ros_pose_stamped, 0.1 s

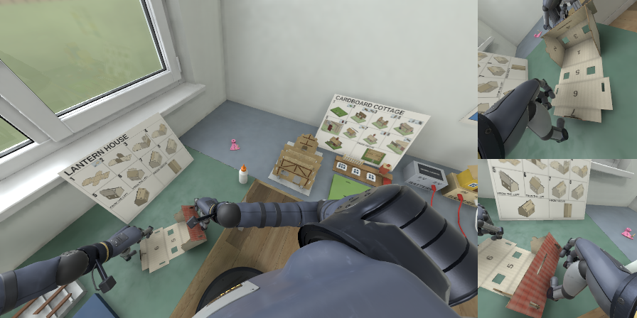R 404 -27 61, 5 41 -91, 100 -9 2, 29, tips 16 16 107, 16 78 107, 6 44 74, -10 40 66, -21 39 60. L 435 195 23, 7 0 -100, -48 88 -3, 30, tips 16 -16 107, 16 -77 108, 6 -43 75, -10 -40 66, -22 -39 60. Base. Camera 117 -40 691, 56 -34 -75, -52 -86 0
right_pose: {position: {x: 0.4035, y: -0.0265, z: 0.0614}, orientation: {x: -0.720, y: -0.660, z: -0.163, w: 0.138}}
right_gripper: {position: 0.0292}
right_thumb: {thumb_x: 0.0159, thumb_y: 0.0164, thumb_z: 0.1070}
right_index: {index_x: 0.0163, index_y: 0.0775, index_z: 0.1072}
right_middle: {middle_x: 0.0063, middle_y: 0.0436, middle_z: 0.0745}
right_ring: {ring_x: -0.0099, ring_y: 0.0402, ring_z: 0.0661}
right_little: {little_x: -0.0211, little_y: 0.0395, little_z: 0.0595}
left_pose: {position: {x: 0.4350, y: 0.1947, z: 0.0230}, orientation: {x: -0.248, y: 0.968, z: -0.009, w: 0.034}}
left_gripper: {position: 0.0295}
left_thumb: {thumb_x: 0.0160, thumb_y: -0.0159, thumb_z: 0.1071}
left_index: {index_x: 0.0161, index_y: -0.0775, index_z: 0.1077}
left_middle: {middle_x: 0.0058, middle_y: -0.0433, middle_z: 0.0748}
left_ring: {ring_x: -0.0100, ring_y: -0.0403, ring_z: 0.0662}
left_little: {little_x: -0.0216, little_y: -0.0394, little_z: 0.0598}
base: {forward: 0.0000, left: 0.0000, turn_left: 0.000}

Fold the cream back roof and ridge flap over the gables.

right_pose: {position: {x: 0.4036, y: -0.0266, z: 0.0613}, orientation: {x: -0.720, y: -0.660, z: -0.163, w: 0.139}}
right_gripper: {position: 0.0295}
right_thumb: {thumb_x: 0.0159, thumb_y: 0.0165, thumb_z: 0.1071}
right_index: {index_x: 0.0165, index_y: 0.0775, index_z: 0.1077}
right_middle: {middle_x: 0.0064, middle_y: 0.0436, middle_z: 0.0746}
right_ring: {ring_x: -0.0094, ring_y: 0.0403, ring_z: 0.0657}
right_little: {little_x: -0.0214, little_y: 0.0395, little_z: 0.0598}
left_pose: {position: {x: 0.4365, y: 0.1934, z: 0.0218}, orientation: {x: -0.171, y: 0.985, z: -0.015, w: 0.024}}
left_gripper: {position: 0.0294}
left_thumb: {thumb_x: 0.0161, thumb_y: -0.0159, thumb_z: 0.1072}
left_index: {index_x: 0.0164, index_y: -0.0771, index_z: 0.1072}
left_middle: {middle_x: 0.0058, middle_y: -0.0432, middle_z: 0.0748}
left_ring: {ring_x: -0.0100, ring_y: -0.0403, ring_z: 0.0668}
left_little: {little_x: -0.0213, little_y: -0.0397, little_z: 0.0595}
